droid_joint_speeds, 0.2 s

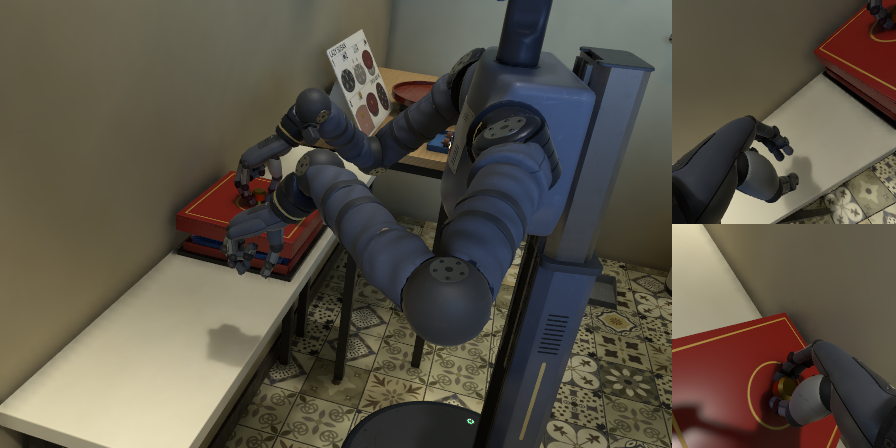R joints 36 24 -39 121 25 -99 36, 496 -87 104, -1 -1 -100, 96 27 -1, 18, tips 15 28 124, 24 61 125, 6 62 125, -10 43 56, -22 41 51. L joints 59 70 -65 135 52 -69 52, 447 225 127, 0 0 -100, -97 25 0, 23, tips 15 -28 125, 24 -66 125, 6 -66 125, -9 -40 66, -21 -39 60. Torso joints 664. Base. Camera 297 1106 679, 2 -89 -46, -99 -7 9

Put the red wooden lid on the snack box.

[-0.05, -0.03, -0.06, -0.07, -0.08, 0.10, 0.00, 0.96, 0.000, 0.000, 0.000, 0.000, 0.000, 0.000, 0.000, 0.000, 0.000, 0.000, 0.000, 0.000, 0.000, 0.000, 0.000, 0.00, 0.00, 0.00, 0.00, 0.00, 0.01, 0.00, 0.76, 0.000, 0.000, 0.000, 0.000, 0.000, 0.000, 0.000, 0.000, 0.000, 0.000, 0.000, 0.000, 0.000, 0.000, 0.000, 0.000, 0.000, 0.000, 0.00]
